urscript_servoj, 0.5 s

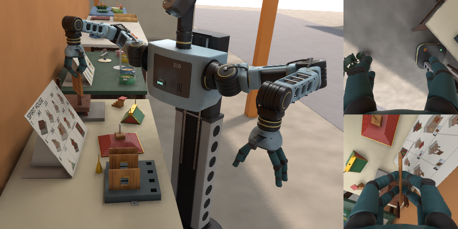R joints 79 119 -59 127 108 -103 25, 257 -450 1050, 0 2 -100, 98 -22 0, 0, tips 19 -8 129, 19 7 131, -19 7 131, -19 -8 130. L joints 56 116 -53 114 -75 89 -87, 303 505 1007, 0 0 -100, 0 -100 0, 112, tips 19 66 131, 19 -66 131, -19 -66 131, -19 66 131. Torso joints 667. Base. Camera 1068 800 1500, -71 -58 -40, -65 75 6
servoj([1.3851, 2.0741, -1.0311, 2.2215, 1.8923, -1.8043, 0.4343]) # right
rq_move(255) # right
set_thumb([0.019, -0.008, 0.129]) # right
set_index([0.019, 0.007, 0.131]) # right
set_middle([-0.019, 0.007, 0.131]) # right
set_ring([-0.019, -0.008, 0.130]) # right
servoj([0.9706, 2.0232, -0.9243, 1.9905, -1.3025, 1.5553, -1.5230]) # left
rq_move(0) # left
set_thumb([0.019, 0.066, 0.131]) # left
set_index([0.019, -0.066, 0.131]) # left
set_middle([-0.019, -0.066, 0.131]) # left
set_ring([-0.019, 0.066, 0.131]) # left
set_torso([0.667])
set_base([0.000, 0.000, 0.0000])

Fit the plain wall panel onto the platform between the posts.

servoj([1.2085, 2.2104, -1.0422, 1.7281, 1.8190, -1.7688, 0.1345]) # right
set_thumb([0.018, 0.019, 0.111]) # right
set_index([0.019, -0.034, 0.093]) # right
set_middle([-0.019, -0.035, 0.093]) # right
set_ring([-0.019, 0.032, 0.094]) # right
servoj([0.9703, 2.0236, -0.9263, 1.9916, -1.3042, 1.5526, -1.5227]) # left
set_base([0.000, 0.000, 0.0001])
